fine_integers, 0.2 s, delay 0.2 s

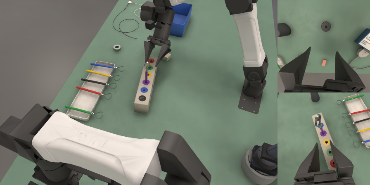R 425 -192 102, -3 69 -72, 100 6 1, 36. L 396 296 113, 1 0 -100, 3 100 0, 75. Camera 192 427 711, 27 -59 -76, -91 -41 0
42461,-19209,10185,-17126,-18308,-6963,3587,39595,29643,11278,395,31343,-45,7500

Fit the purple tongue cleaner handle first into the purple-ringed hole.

42646,-22781,12263,-17154,-18353,-6963,3587,39595,29637,11278,398,31343,-44,7500
